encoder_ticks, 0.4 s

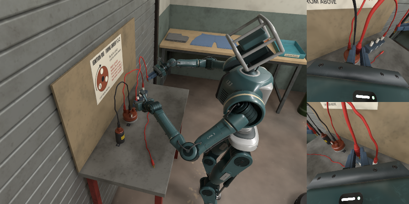R joints 51 55 -51 84 -77 32 -40, 638 -253 211, 70 60 -39, 67 -74 4, 14. L joints 47 30 -45 94 -129 40 -1, 627 59 216, 69 -61 -38, -68 -74 -5, 14. Torso joints 476. Base. Camera 274 1080 1012, 19 -78 -60, -97 -25 2
2633,2668,1468,3008,1169,2417,1590,14,2580,2391,1532,3119,577,2505,2042,14,476,0,0,2048

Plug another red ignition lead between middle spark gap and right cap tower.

2586,2538,1524,2846,1250,2393,1411,0,2564,2267,1514,2953,515,2380,2031,0,476,0,0,2048
